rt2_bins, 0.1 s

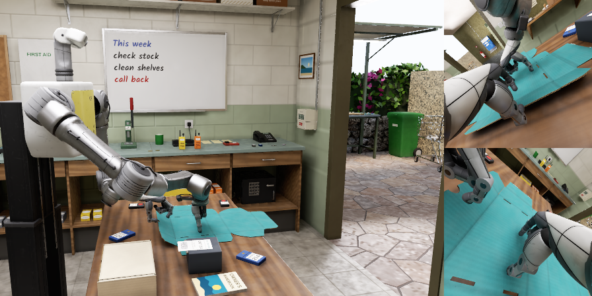R 555 65 17, 5 1 -100, -12 99 1, 54, tips 11 2 133, 15 97 135, 7 47 78, -11 44 70. L 404 32 52, 26 4 -96, -92 -31 -26, 22, tips 16 -25 122, 17 -79 123, 7 -47 81, -11 -43 72. Base. Camera 689 -1428 619, -2 98 -17, 100 2 0

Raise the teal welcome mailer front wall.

0 128 128 128 128 128 128 128 128 128 128 128 128 128 128 128 128 128 128 128 123 127 116 130 128 125 195 128 128 128 128 128 128 128 128 128 128 128 128 128 128 128
